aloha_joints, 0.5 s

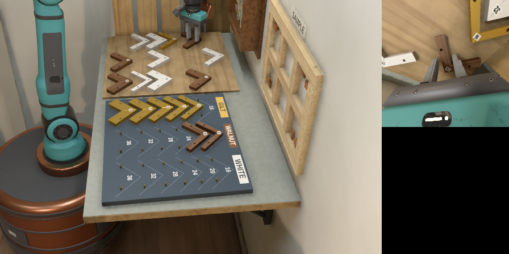R joints -9 1 102 0 76 -29, 659 95 43, 0 0 -100, -61 79 0, 34. Camera 254 -1600 946, 18 76 -62, 97 -23 0
[-0.159, 0.025, 1.783, -0.002, 1.333, -0.501, 0.31]

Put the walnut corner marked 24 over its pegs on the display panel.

[-0.159, 0.029, 1.812, -0.002, 1.298, -0.501, 0.31]
